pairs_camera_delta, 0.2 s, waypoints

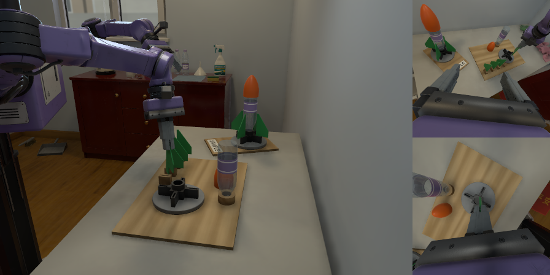R -99 20 832, 12 99 9, -89 15 -42, 2. L -139 -258 1163, 53 78 -34, -69 16 -70, 94. Base. Camera 486, 0 -93 -36

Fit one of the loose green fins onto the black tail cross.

R: position x=+8 y=+8 z=-31 rotation rx=-3.5 ry=+20.0 rz=+7.0 grip=-2 | L: position x=+0 y=+0 z=+0 | base forward=+0 left=+0 turn_left=+0.0
